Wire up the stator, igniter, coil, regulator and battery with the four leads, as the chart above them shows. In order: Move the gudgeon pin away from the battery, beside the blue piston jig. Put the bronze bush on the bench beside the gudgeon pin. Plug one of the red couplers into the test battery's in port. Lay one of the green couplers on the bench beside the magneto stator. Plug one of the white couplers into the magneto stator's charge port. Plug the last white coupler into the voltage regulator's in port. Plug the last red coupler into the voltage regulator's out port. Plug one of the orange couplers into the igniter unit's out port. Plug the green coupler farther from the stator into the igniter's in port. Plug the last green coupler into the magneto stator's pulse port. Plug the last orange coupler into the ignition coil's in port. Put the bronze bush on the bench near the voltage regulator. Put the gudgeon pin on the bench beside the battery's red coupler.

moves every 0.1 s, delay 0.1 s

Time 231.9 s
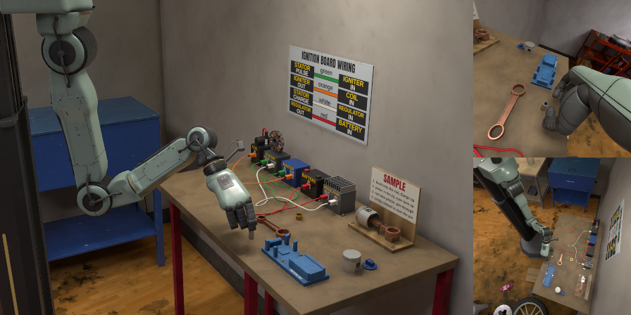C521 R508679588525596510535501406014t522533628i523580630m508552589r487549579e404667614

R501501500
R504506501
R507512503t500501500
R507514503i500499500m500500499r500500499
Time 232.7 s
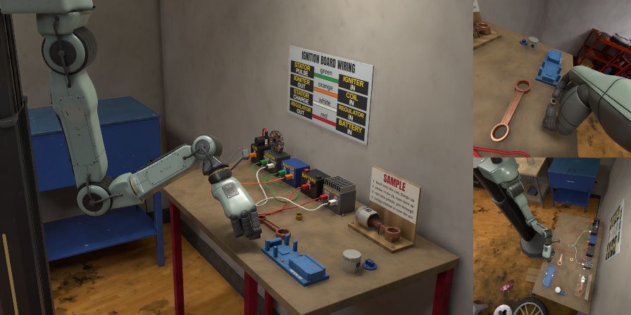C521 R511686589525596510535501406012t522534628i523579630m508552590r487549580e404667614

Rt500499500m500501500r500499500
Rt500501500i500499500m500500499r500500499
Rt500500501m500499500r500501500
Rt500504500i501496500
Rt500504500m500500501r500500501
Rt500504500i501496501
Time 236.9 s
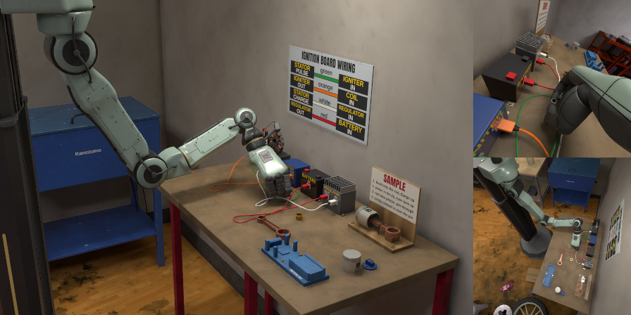C521 R537686653525596510535500406002t522540628i524569631m508553584r487549575e436656636

R500500499
hold
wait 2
Rt500501500i500499500
Rt500500499i500499500
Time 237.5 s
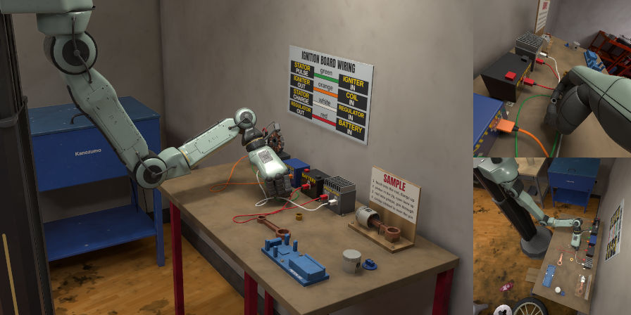C521 R538686653525596510535501406002t522540629i524569631m508553584r487549575e436656636

Rt500499500i500501500
Rt500499500
Rt500499500i500502500
Rt500498500
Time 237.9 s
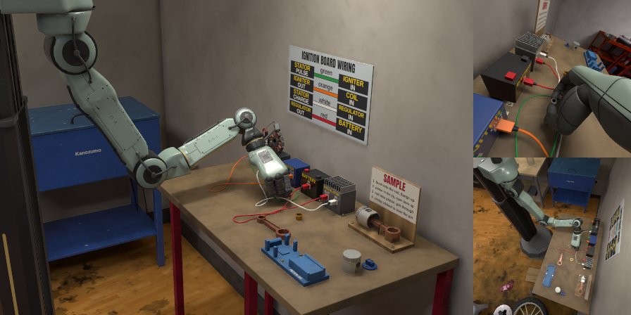C521 R537686653525596510535501406004t522538629i524571631m508553584r487549575e436656636

Rt500497500i499503500
hold
Rt500499500i499503500m500500502r500500501
Rt500501500i500502500m500500503r500499503
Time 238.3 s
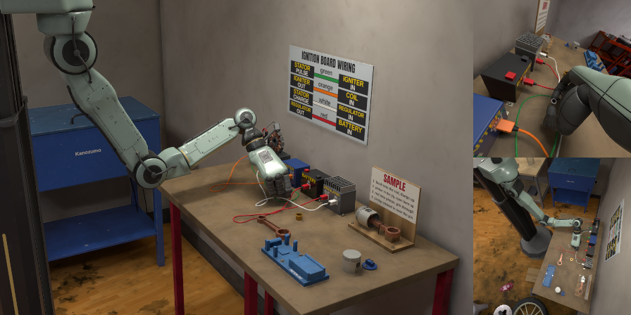C521 R537686653525596510535501406008t522536628i524574631m508553584r487549575e436656636

Rt500498500i499505499m500499504r500499504
Rt500498500m500500503
Rm500500503r500500502
Ri500501500
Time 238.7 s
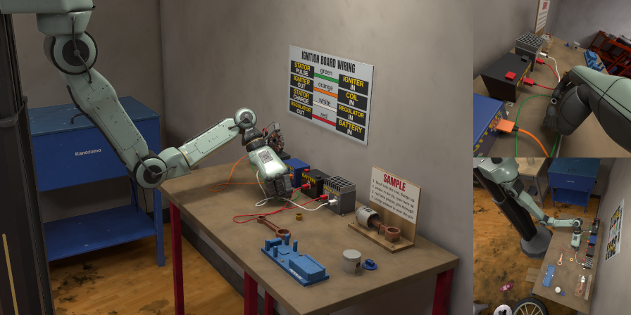C521 R538686653525596510535501406012t522534628i523579630m508552589r487548579e436656636

Rr500500501
hold
R500498500
R500495500
R500490500t500498500i499501500
R500485500
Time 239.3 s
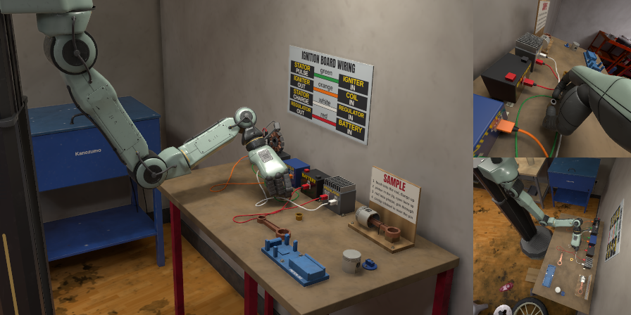C521 R537684653525596510535501406012t522534628i523579630m508552590r487548580e436656636

R500479500t500496500i499504500
R499473500t500494500i499507500
R493470496500500498500t500491501i499509500
R482471490502500494500t499490505i498510505
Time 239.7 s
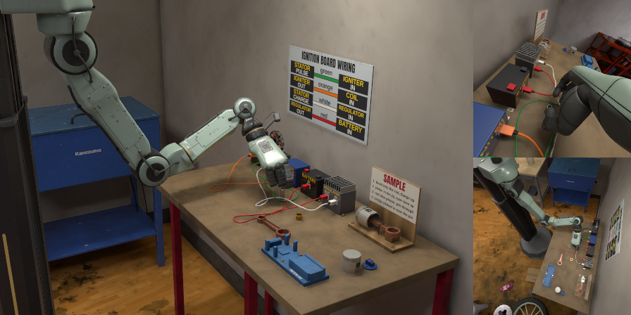C521 R537674653526596510535500406020t522529628i522584630m508552590r487548580e438655637

R471477484504500490500t496490510i498507508
R465483481505500487500t496494508i498505508
R465488481505500486500t498497504i499503505
R468491482505500485500t500499502
